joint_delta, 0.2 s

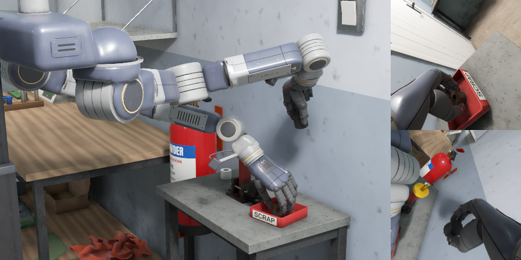R joints -23 85 72 57 -28 -95 -99, 676 -126 248, 30 4 -95, 32 94 14, 27, tips 15 24 124, 24 66 125, 6 67 125, -10 43 56, -22 42 51. L joints -4 68 -88 48 82 -36 -46, 580 -150 26, 34 1 -94, -4 100 0, 26, tips 16 -26 124, 21 -66 125, 4 -66 125, -12 -61 122, -28 -63 109. Torso joints 561. Base. Camera -450 -1202 620, 57 78 -25, 80 -60 -2

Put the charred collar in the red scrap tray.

R500500500500500500500485t501521494i499491498m500489495r500500500l501500500 L498502498499497499507485t501491498i500504499m500503499r500500500l500499500 B500500500
